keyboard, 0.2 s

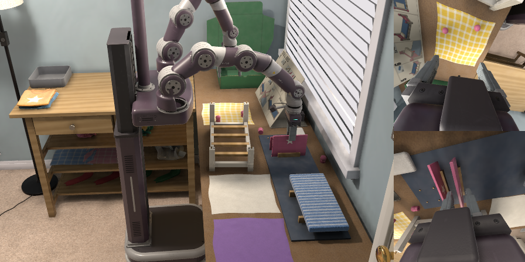R 396 1003 1672, 0 100 0, 3 0 -100, 31. L 149 883 2098, 0 100 -1, -100 0 -9, 94. Base. Camera 1876, -1 50 86, 100 2 0

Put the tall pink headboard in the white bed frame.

R> f4
